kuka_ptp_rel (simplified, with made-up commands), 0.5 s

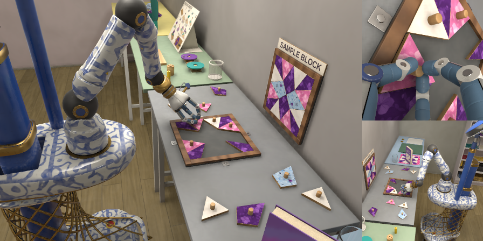R joints -1 29 33 134 76 -52 24, 499 91 43, 65 -31 -70, -3 -92 38, 9, tips 0 -15 146, 7 4 143, -13 7 146. Torso joints 499. Base. Camera 166 -861 685, 23 81 -55, 97 -26 2

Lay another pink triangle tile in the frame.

PTP_REL {A1 -0.68, A2 0.80, A3 -0.01, A4 0.28, A5 -0.46, A6 -0.79, A7 1.23}
GRIP(0.0)
